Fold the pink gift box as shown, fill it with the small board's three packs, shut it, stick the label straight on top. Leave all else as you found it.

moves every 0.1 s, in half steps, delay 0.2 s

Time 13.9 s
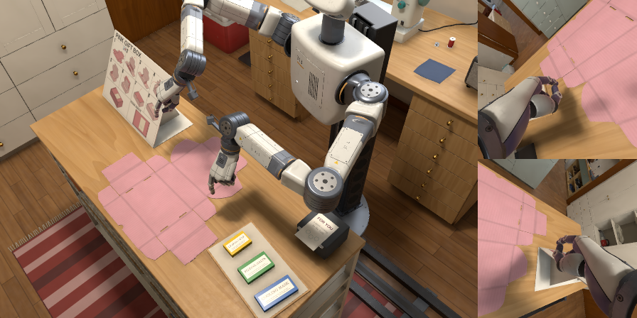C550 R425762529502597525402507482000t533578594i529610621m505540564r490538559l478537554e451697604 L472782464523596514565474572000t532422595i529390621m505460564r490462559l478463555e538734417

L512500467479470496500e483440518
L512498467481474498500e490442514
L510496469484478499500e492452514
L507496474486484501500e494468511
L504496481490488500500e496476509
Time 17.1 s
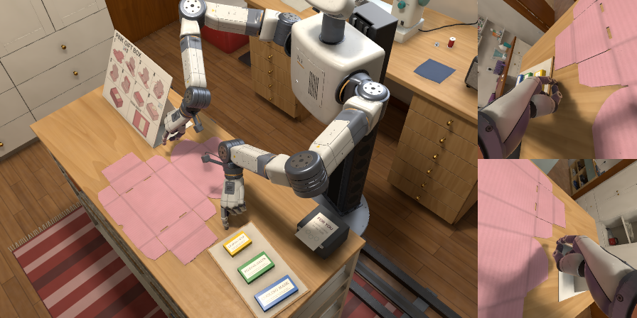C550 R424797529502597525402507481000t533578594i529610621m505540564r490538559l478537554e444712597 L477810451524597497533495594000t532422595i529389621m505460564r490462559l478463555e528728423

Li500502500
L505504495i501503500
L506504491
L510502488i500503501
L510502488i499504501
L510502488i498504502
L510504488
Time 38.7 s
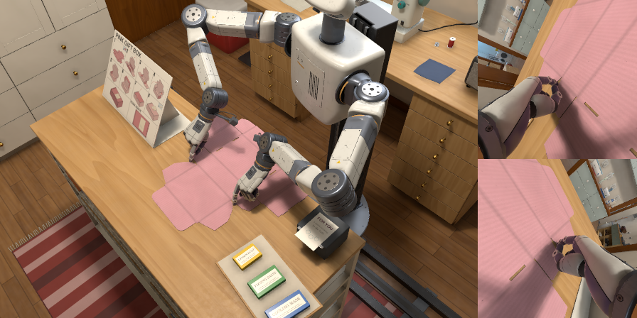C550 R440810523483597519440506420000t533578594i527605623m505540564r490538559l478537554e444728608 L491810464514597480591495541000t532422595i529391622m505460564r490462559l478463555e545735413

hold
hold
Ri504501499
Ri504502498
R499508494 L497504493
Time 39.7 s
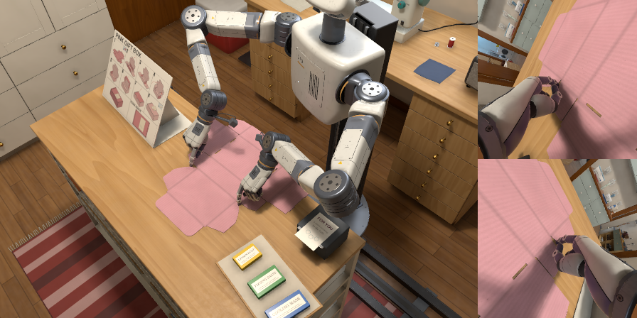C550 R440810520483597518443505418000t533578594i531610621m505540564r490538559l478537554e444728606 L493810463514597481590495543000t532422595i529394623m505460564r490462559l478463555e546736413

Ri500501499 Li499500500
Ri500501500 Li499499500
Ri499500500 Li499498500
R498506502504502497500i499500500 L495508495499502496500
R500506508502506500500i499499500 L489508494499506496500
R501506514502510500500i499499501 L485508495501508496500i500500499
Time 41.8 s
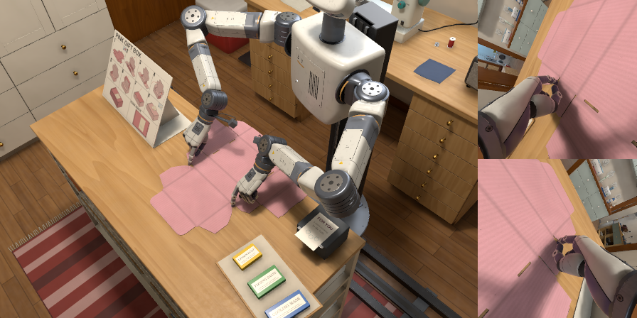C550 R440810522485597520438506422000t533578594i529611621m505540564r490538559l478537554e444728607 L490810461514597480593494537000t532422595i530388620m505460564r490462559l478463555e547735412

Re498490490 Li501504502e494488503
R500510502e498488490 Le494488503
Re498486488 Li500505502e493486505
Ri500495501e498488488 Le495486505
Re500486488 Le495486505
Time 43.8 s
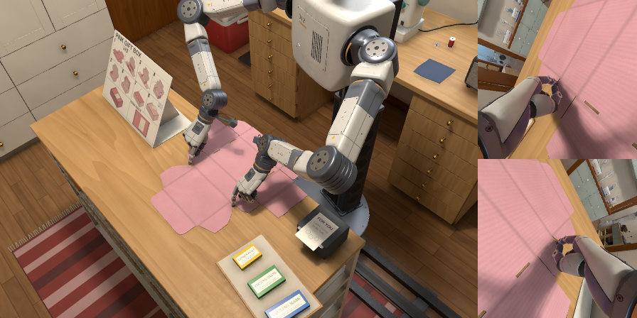C550 R440810522485597519438506422000t533578594i528609622m505540564r490538559l478537554e445713598 L490810462514597480593494537000t532422595i529390621m505460564r490462559l478463555e542718419

Ri501497501e509484482 Le495480515
Re509484482 Le495480515
Ri501498501e509484482 Le495482515
Re509486484 Li501507502e497484515
Re510488486 Le496486513
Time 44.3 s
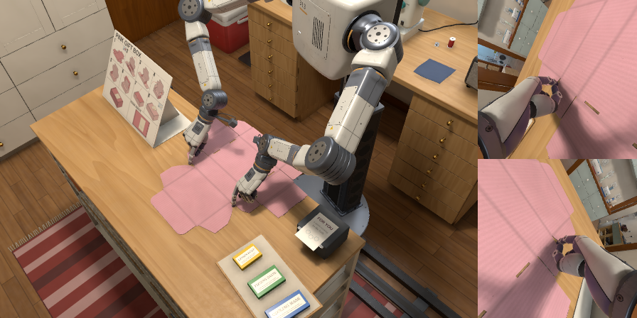C550 R440810522485597519438506422000t533578594i529609622m505540564r490538559l478537554e447709595 L490810462514597480593495537000t532422595i529390622m505460564r490462559l478463555e542713422

R498508500i502498500e508490486 Le496488513
Ri502499500e506492487 Le498490511
Ri501498500e506492487 L502506500e498492509
Re504494489 Le498492509
L502506500i500507502
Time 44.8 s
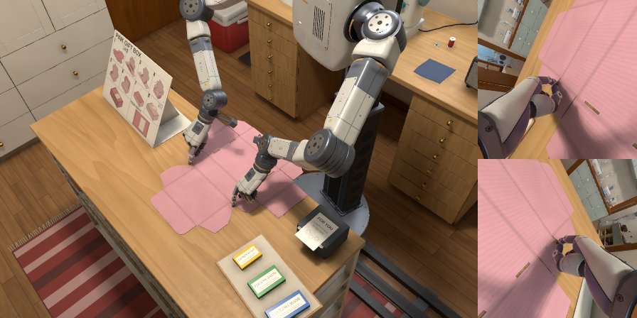C550 R440810522485597519438506422000t533578594i529609622m505540564r490538559l478537554e449706593 L489810462514597480593495537000t532422595i529390621m505460564r490462559l478463555e541710425

Re502496491 Le499496504
R500506502
hold
hold
hold
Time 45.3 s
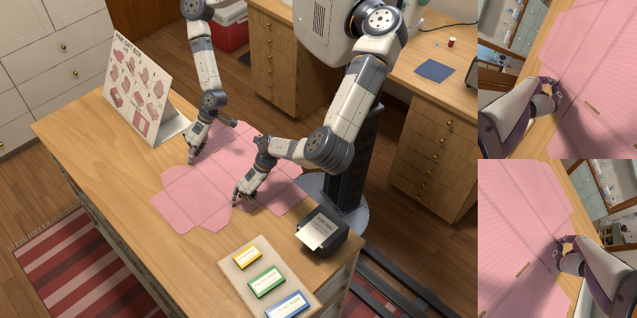C550 R440810522485597519438506422000t533578594i529610621m505540564r490538559l478537554e450705592 L490810462514597480593495537000t532422595i529391621m505460564r490462559l478463555e541708426

Le508508500
Le532526498
Le553544500
Ri501497501 Le564552504
Li501506502e565554510
Ri501497502 Le562552515
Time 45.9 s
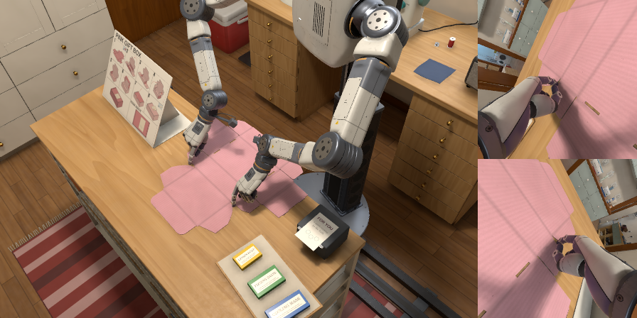C550 R440810522485597519438506422000t533578594i529610621m505540564r490538559l478537554e450705592 L489810462514597480593495537000t532422595i528391621m505460564r490462559l478463555e546713426

Li501505502e561552519
Ri501498501 Le557550524
Le557550530
Ri501499500 Li501505501e554548536
Ri501498501 Le553548541
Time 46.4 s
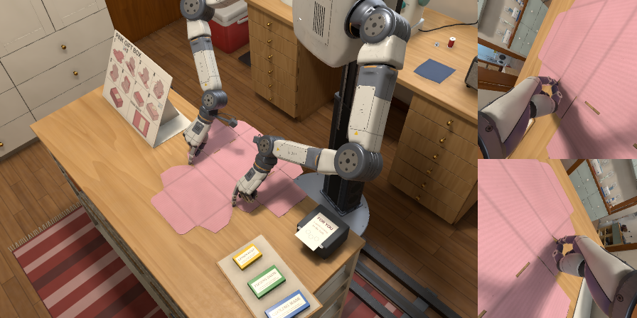C550 R440810522485597519438506422000t533578594i529610622m505540564r490538559l478537554e450705592 L490810462514597480593494537000t532422595i529391622m505460564r490462559l478463555e562726429

Le552548547
Le549548552
Ri501499500 Le545546556
Li501505502e542544561
Ri501500500 Le539542568
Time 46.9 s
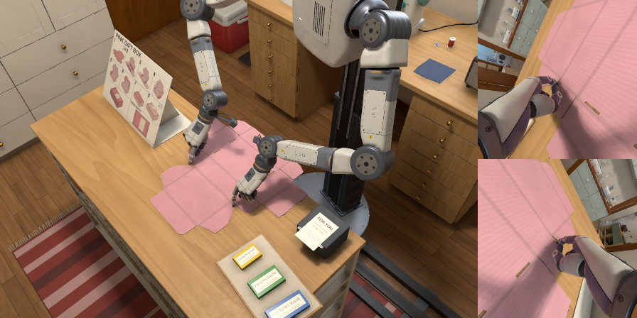C550 R440810522485597519438506422000t533578594i529609622m505540564r490538559l478537554e450705592 L489810462514597480593494537000t532422595i529391621m505460564r490462559l478463555e575737440

Ri501499500 Le537538574
Le532536579
Li501504501e528534584
Le523530589
Li501503501e514522573
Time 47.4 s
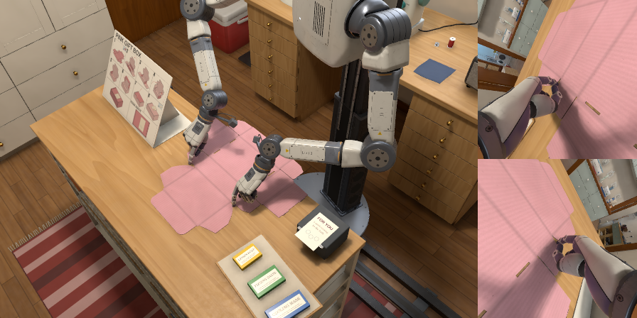C550 R440810522485597520438506422000t533578594i529610621m505540564r490538559l478537554e450705592 L489810462514597480593494537000t532422595i529391622m505460564r490462559l478463555e584747456

L504508497
hold
hold
Li501503501
hold
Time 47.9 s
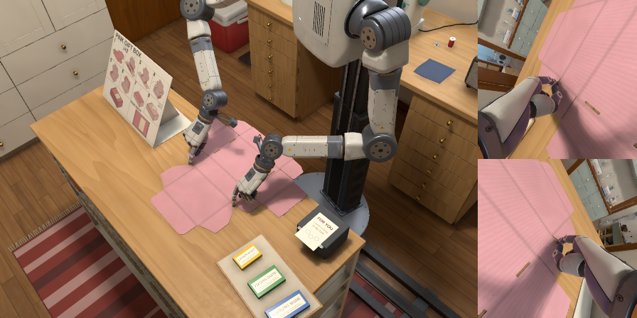C550 R440810522485597520438506422000t533578594i529610621m505540564r490538559l478537554e450705592 L490810462514597480593495537000t532422595i529391622m505460564r490462559l478463555e587751469

R500506502 L504506499
R505506505 L509506504i501502501
R510498508 L511498506
R509478506i501497502 L509478504
R503458504502500500500 L504458501
R498448500i499499500 L502450500i499499500
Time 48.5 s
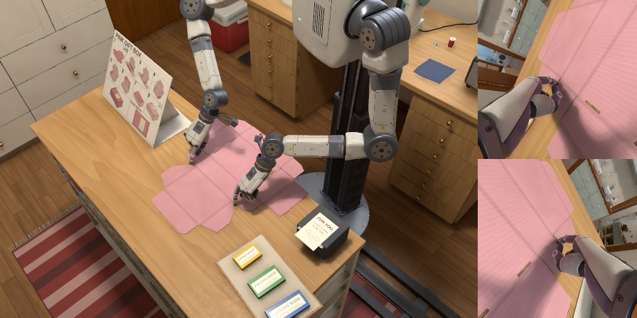C550 R441810523485597520438507422000t533578594i529610621m505540564r490538559l478537554e450705593 L491809463515597480593494537000t532422595i530391622m505460564r490462559l478463555e589751470

R500460500i499501499e489470506 L500462500i499498499
R500478500 L500480498i499498499
hold
hold
hold
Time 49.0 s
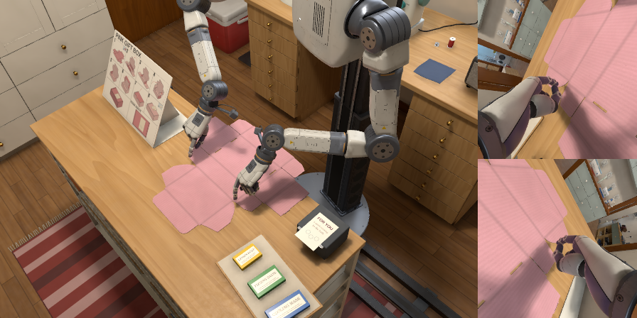C550 R441800524485597521438507422000t533578594i529610621m505540564r490538559l478537554e448698595 L491800463515597480593493537000t532422595i529391622m505460564r490462559l478463555e589751469

hold
Rt499496505i499500500m500500502
Rt497478520i497499501m500497516r500497509l501499503
Rt491446532i494497503m499519549r499504539l502496521
Rt487422523i494494503m499549556r497534559l499514547
Rt486435508i496497502m499561539r498570548l493553547
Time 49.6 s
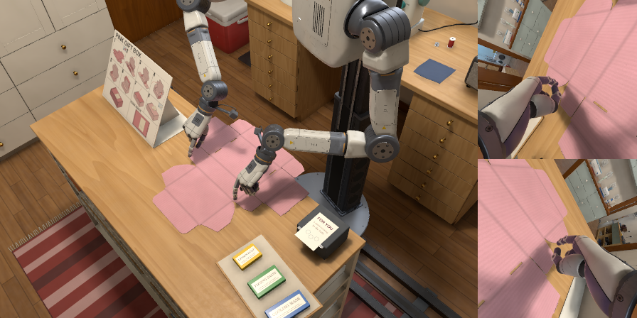C550 R441801524485597521438507422000t531565608i527609622m505537576r490535565l479536557e448698595 L491801463515597480593493537000t532422595i529390621m505460564r490462559l478463555e589751469

Rt490461496m500541512r498563521l493566524
Rm500523500l496549499
Rm500511499r500511498l500518495
Rl500507496
hold
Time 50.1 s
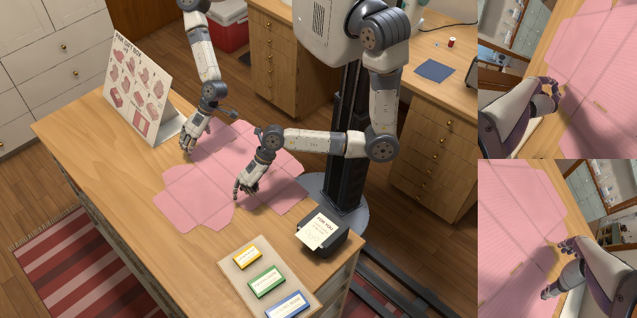C550 R441801524485597521438507422096t515489623i522606624m504602626r487605622l472600605e448698595 L491801463515597480593493537000t532422595i529390621m505460564r490462559l478463555e589751469

hold
Rl500501500
Rl500499501
R504500501498498500500t500512502i499490502m500493500r500492500l500495503 L498500500500504500500
R522500508490494502500t500517501i499484501m500488500r500488500l501492504 L496500499500512500500
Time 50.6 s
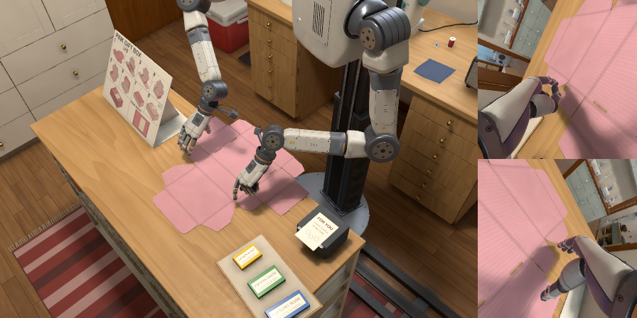C550 R441801524485597521438507422096t515488623i522606624m504606625r487607621l472604602e448698595 L491801463515597480593493537000t532422595i529390621m505460564r490462559l478463555e589751469

R542498518482490503500m500488500r500488500l501491504 L492500500502520500500
R562496527474486505500t500510500i500490500m500488500r500488500l500491504 L487500498504530497500
R571494529471484506500t500513500i500488500m500488500r500488500l500493503e527526578 L485500499506536497500
R577494532467482506500t500514500i500488500m500488500r500488500l500484502e534526579 L483500497506538497500
R577494530467482506500t500512500i500489500m500488500r500488500l500487501e539528578 L484500499506538497500
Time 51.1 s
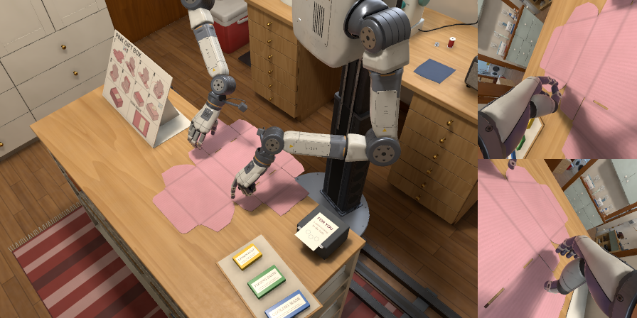C550 R450800527482598507444495417066t515507624i521587626m504589625r487589622l472592608e450702604 L489801462513597479597491521000t532422595i529390621m505460564r490462559l478463555e589750464

R579496532467482506500t500509500i500488500m500488500r500488500l500491499e543528575 L483500497506538497500
R577496532467482506500t500509500i500489500m500488500r500488500l500492499e543526567 L483500497507538497500
R578496534467480506500t500502500i500494500m500495500r500495500l500491500e544522559 L483500497507538497500
R578498534467480506500t500503500i500497500m500495500r500495500l500495500e542520551 L481500498506538499500
R577498532466482504500t500503499i500497499m500498499l500497500e538520538 L484502499506538499500
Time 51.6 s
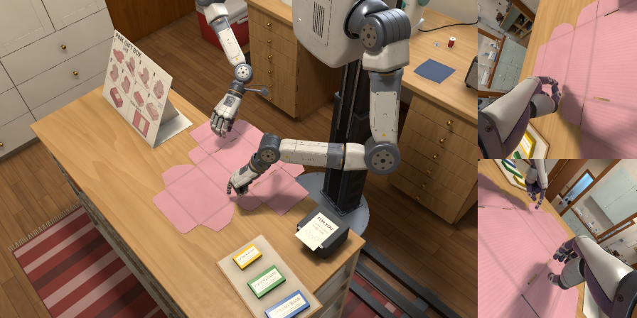C550 R469798533477594476458468415029t515525625i521568626m504570626r487570622l472573609e460708622 L485801462509598480599488488000t532422595i529390621m505460564r490462559l478463555e585745452

R577498530466482504500t501513497i500492498m500496499e532522527 L483500497506538497500
R577498530467480506500t500505499i500498499m500498499e528522517 L483500497507538497500
R577498530467480506500t501509498i500496499m500497499e524524508 L483500497507538497500
R577500532467480506500t499494502i500505502m500501501 L483500497506538497500
R575502528466482504500i500504501 L483500497506538497500
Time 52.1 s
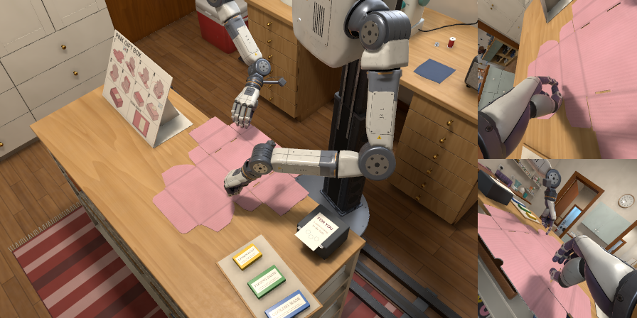C550 R489796540478582447475442422016t516533623i521562624m504566624r487567622l472569609e468713632 L480801462505598483589487456000t532422595i529390621m505460564r490462559l478463555e578739442

R569516517472484503500 L483500497506538497500
R564534504478488504500 L483500497506538497500
R552560486488494502500 L483500497506538497500
R542572476496498501500 L483502497507538497500
R529568472 L483500497507540497500
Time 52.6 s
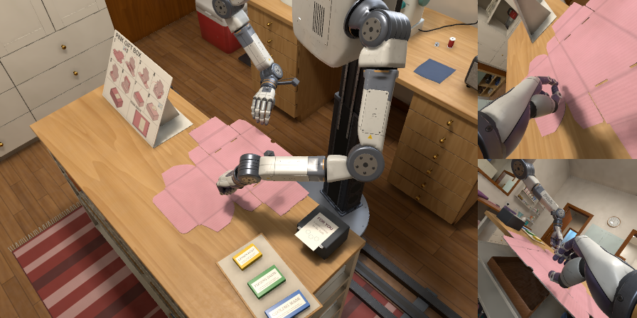C550 R506800544484566426487425436024t515527625i521566625m504567626r487567622l472569609e475723629 L476801461503599485569488429000t532422595i529390621m505460564r490462559l478463555e569734437

R523552479 L481500498506540497500
R512528490 L481500498506538497500
L481500498506538497500
L483498497506538497500
L485500499504534497500
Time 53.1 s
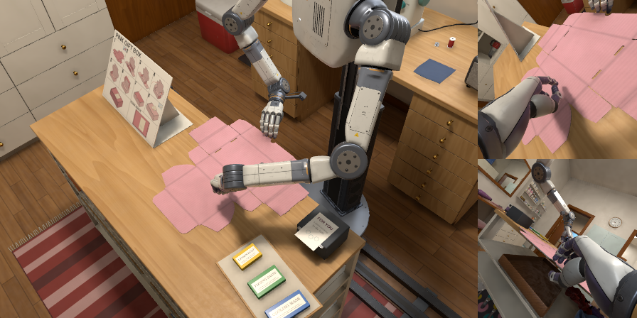C550 R513813539484565426487424436024t515527625i521566625m504567626r487567622l472569609e483735619 L472801460501600490541491409000t532422595i529390621m505460564r490462559l478463555e558731437

L489506498504526497500
L492512500504520499500
L496516499
L498518500500504500500
L500522500
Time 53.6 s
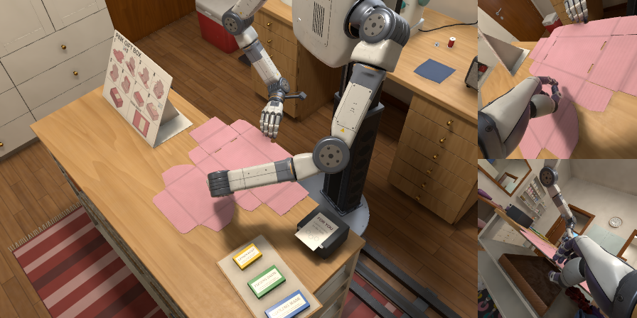C550 R513813539484565426487424436024t515527625i521566625m504567626r487567622l472569609e483735619 L469802460500600494517494402000t532422595i529390621m505460564r490462559l478463555e546729441

L500524500
L500526500
L500528500
R500502500 L500528500
L500526500
